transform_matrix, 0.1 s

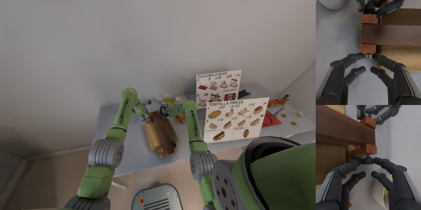R 606 -173 90, 54 47 -70, 76 8 64, 23, tips 18 -20 147, 18 19 147, -18 14 146, -18 -14 146. L 586 -34 93, 4 -31 -95, -99 -12 -1, 19, tips 18 17 147, 18 -19 147, -18 -14 145, -18 13 145. Base. Camera 111 -18 730, 66 -15 -74, -22 -98 0
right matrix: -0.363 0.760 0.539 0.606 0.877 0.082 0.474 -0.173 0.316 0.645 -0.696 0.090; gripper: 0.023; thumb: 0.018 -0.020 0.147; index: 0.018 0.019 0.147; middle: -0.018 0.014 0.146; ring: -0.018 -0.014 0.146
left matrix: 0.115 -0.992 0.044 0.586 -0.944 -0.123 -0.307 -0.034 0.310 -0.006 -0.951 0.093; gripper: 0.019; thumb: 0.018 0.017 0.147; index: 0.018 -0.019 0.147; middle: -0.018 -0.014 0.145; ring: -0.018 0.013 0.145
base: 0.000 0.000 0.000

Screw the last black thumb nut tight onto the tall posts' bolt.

right matrix: -0.363 0.760 0.539 0.607 0.877 0.082 0.474 -0.172 0.316 0.644 -0.696 0.090; gripper: 0.008; thumb: 0.018 -0.015 0.146; index: 0.017 0.012 0.145; middle: -0.018 0.011 0.145; ring: -0.018 -0.011 0.145
left matrix: 0.115 -0.992 0.044 0.587 -0.944 -0.123 -0.307 -0.035 0.310 -0.006 -0.951 0.093; gripper: 0.004; thumb: 0.018 0.006 0.143; index: 0.018 -0.002 0.141; middle: -0.018 -0.004 0.142; ring: -0.018 0.003 0.142
